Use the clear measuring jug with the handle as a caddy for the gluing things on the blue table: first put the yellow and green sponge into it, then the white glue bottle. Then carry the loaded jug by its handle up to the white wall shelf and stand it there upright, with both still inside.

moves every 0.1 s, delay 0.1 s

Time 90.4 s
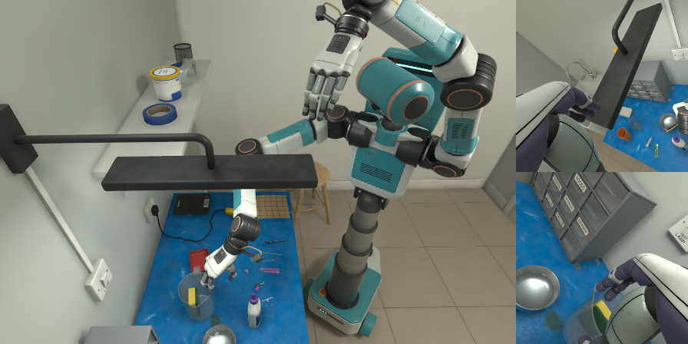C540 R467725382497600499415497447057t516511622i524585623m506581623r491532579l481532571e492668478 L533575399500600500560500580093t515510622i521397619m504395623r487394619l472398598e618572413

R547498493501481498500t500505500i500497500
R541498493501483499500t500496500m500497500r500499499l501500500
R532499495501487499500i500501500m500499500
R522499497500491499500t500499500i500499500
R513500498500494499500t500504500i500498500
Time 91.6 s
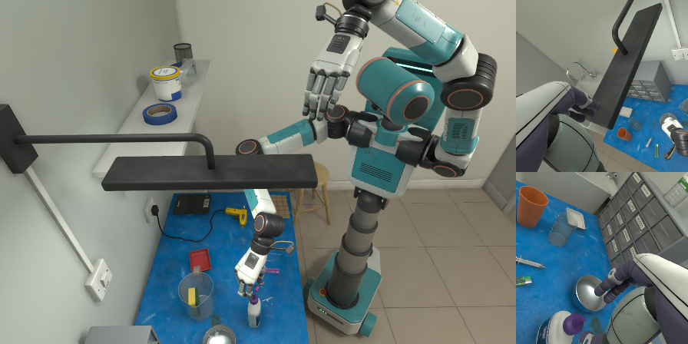C540 R494725377500600500441500419045t515516622i524577623m506576622r491531578l482532570e492669478 L533575399500600500560500580093t515510622i521397619m504395623r487394619l472398598e618572413

R501519500t500502500i500499500m500499500r501500500l500501501e502506498
R500525500499501500500t500504499i500497500m500498500r500500499l501500500e503508499
R501525500t500499500m501500500r500500501l500501501
R501522501t500499500m501500500
R501517501t500507499i500496499m500497499r500500499l501500500
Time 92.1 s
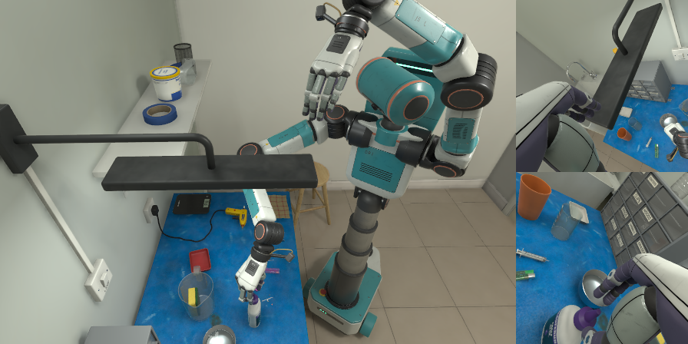C540 R494734377500600500440500420038t515521622i524574623m506574623r491531578l482532570e494673478 L533575398500600500560500580093t515510622i521397619m504395623r487394619l472398598e618572413

R500513500t500502500i500497500m500498500r500500499l501500501
R500508500t500504500i500495500m499496500
R500505500t500503501m500496501l500500501
Ri500495500m500496500
Rt500504500i500495500m500495500
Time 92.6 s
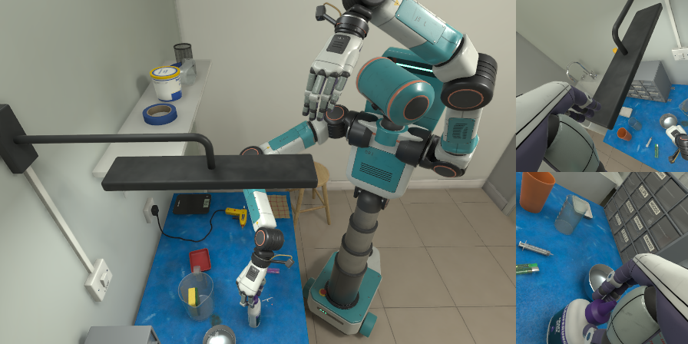C540 R494742377500600499440500420029t515525622i524568623m506570623r491531578l482532570e495677478 L533575398500600500560500580093t515510622i521397619m504395623r487394619l472398598e618572413

Rt500505500i500499500m500495500
Rt500501500m500495500
Rt501509498i499494499m500497499l501500499
Rt502520493i498487497m499492496r500499496l501500497
Rt502523492i498487497m499490496l502499496
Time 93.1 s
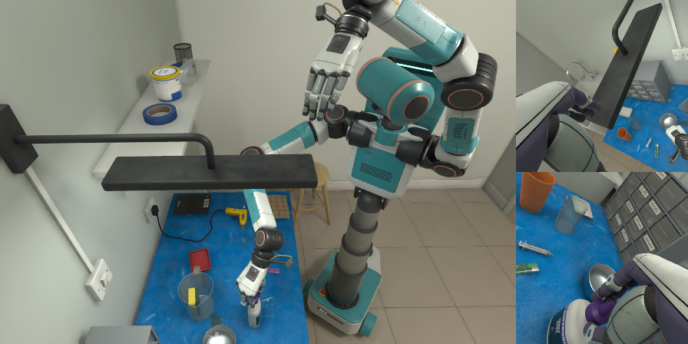C540 R494742377500600499440500420025t515527623i524566623m507566624r491531578l482532570e495677477 L533575399500600500560500580093t515510622i521397619m504395623r487394619l472398598e618572413

Rt502523492i498487497m499489496r500499496l502499496
Rt502523492i498486497m500489496r500499496l502500496
Rt503523491r500499496l502500496
R501498501t503524490i498485496m500488495r500499496l501499496
R501495501t503525490r500499496l501499496
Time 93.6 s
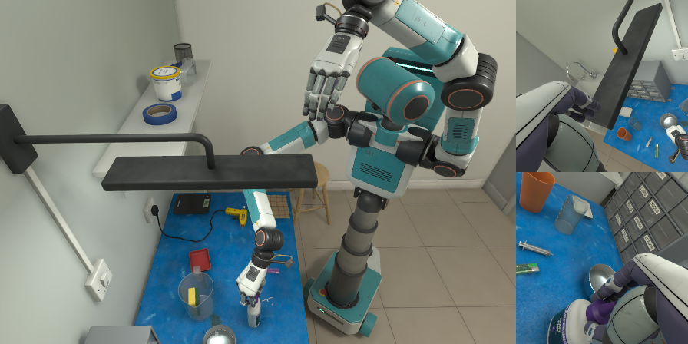C540 R494742377500600499440500420022t515528622i524564623m506565623r492530573l483531564e495677477 L533575399500600500560500580093t515510622i521397619m504395623r487394619l472398598e618572413

R500489500t503526490m500488495r500499496l500499496
R500479499t503528489i497485496m500486495r500499496
R498470500t504530486i497483495m500485493r500499496l500500498
R493464502500498500500r500500496l500501499
R487461504500497500500r500500496l500501499e491478507
